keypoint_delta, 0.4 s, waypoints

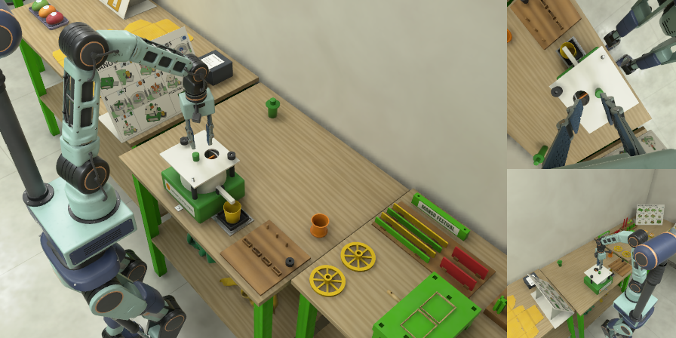R -172 1233 1306, 0 100 1, -94 1 -33, 42. Base. Camera 2264, 0 72 69, 100 0 0

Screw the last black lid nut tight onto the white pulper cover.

R582540411474500531525500466 B500500500
